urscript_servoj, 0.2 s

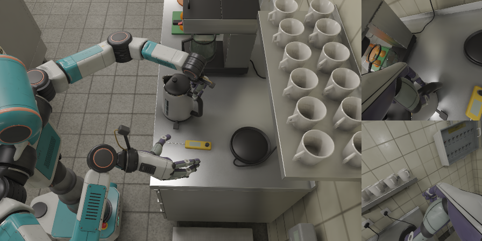R joints 101 48 -72 127 -136 83 -38, 545 -74 463, 60 65 -45, 74 -67 1, 93, tips 15 -10 122, 21 103 119, 4 105 123, -13 105 119, -28 101 98. L joints 84 45 -74 76 66 -100 86, 601 305 185, -23 -30 -93, -47 -80 37, 2, tips 15 -30 121, 19 -63 123, 7 -32 70, -8 -28 65, -17 -31 57. Torso joints 444. Camera 562 -416 1215, -3 50 -86, 100 2 -2
servoj([1.7635, 0.8314, -1.2525, 2.2116, -2.3702, 1.4444, -0.6563]) # right
rq_move(0) # right
set_thumb([0.015, -0.010, 0.122]) # right
set_index([0.021, 0.103, 0.119]) # right
set_middle([0.004, 0.105, 0.123]) # right
set_ring([-0.013, 0.105, 0.119]) # right
set_little([-0.028, 0.101, 0.098]) # right
servoj([1.4623, 0.7827, -1.2862, 1.3311, 1.1571, -1.7456, 1.4938]) # left
rq_move(248) # left
set_thumb([0.015, -0.030, 0.121]) # left
set_index([0.019, -0.063, 0.123]) # left
set_middle([0.007, -0.032, 0.070]) # left
set_ring([-0.008, -0.028, 0.065]) # left
set_little([-0.017, -0.031, 0.057]) # left
set_torso([0.444])

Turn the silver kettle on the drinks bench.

servoj([1.7638, 0.8318, -1.2522, 2.2125, -2.3701, 1.4451, -0.6559]) # right
servoj([1.4490, 0.8024, -1.2819, 1.4351, 1.1658, -1.7417, 1.4555]) # left
rq_move(255) # left
set_thumb([0.018, -0.051, 0.113]) # left
set_index([0.020, -0.041, 0.115]) # left
set_middle([0.007, -0.033, 0.070]) # left
set_ring([-0.008, -0.028, 0.064]) # left
set_little([-0.016, -0.031, 0.057]) # left
